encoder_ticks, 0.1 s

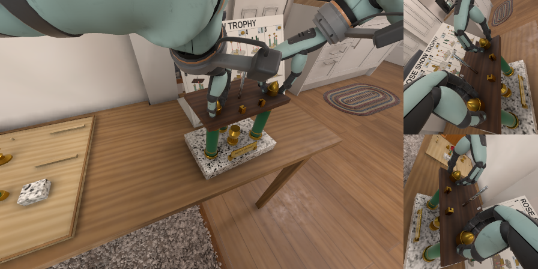R joints 110 69 -50 86 143 -99 5, 621 -162 192, 0 -1 -100, 30 96 -1, 21, tips 13 22 105, 20 56 105, 6 55 105. L joints 142 51 -81 105 113 -89 94, 554 -29 193, 0 0 -100, -93 37 0, 23, tips 13 -20 105, 20 -56 105, 5 -55 106. Torso joints 44. Base. Head 0 21. Camera 319 -1 369, 67 0 -74, 0 -100 0
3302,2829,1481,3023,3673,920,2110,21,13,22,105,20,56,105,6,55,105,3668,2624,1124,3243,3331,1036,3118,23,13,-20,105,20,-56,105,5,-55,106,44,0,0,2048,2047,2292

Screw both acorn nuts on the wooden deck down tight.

3330,2885,1432,3139,3508,1026,2378,2,15,45,96,19,47,102,5,47,101,3570,2652,1224,3228,3350,1105,2815,0,15,-44,97,19,-46,102,5,-46,101,44,0,0,2048,2048,2292
